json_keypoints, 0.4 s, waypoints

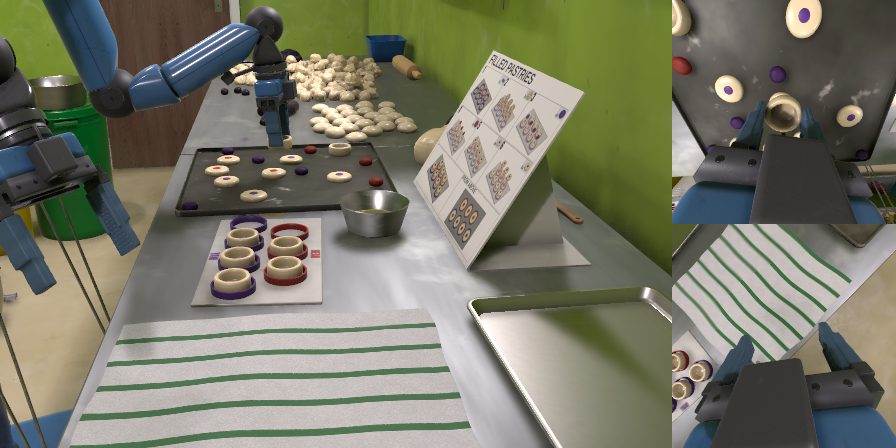R 394 -478 171, 50 -27 -82, -48 -88 0, 94. L 483 311 90, 9 -1 -100, -13 -99 -1, 50. Base. Camera 681 -1099 456, -5 93 -37, 100 5 -1
{"right": {"points": [334.9, -445.6, 269.9, 421.8, -428.3, 170.9, 367.1, -528.4, 171.1]}, "left": {"points": [471.9, 312.2, 209.7, 478.5, 276.7, 90.0, 487.4, 346.2, 90.4]}, "base": [0.0, 0.0, 0.000]}

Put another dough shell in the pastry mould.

{"right": {"points": [334.9, -445.9, 269.8, 421.8, -428.4, 170.9, 367.2, -528.5, 170.9]}, "left": {"points": [497.8, 164.5, 213.8, 504.5, 128.3, 94.4, 513.4, 197.5, 94.3]}, "base": [0.0, -0.2, 0.000]}
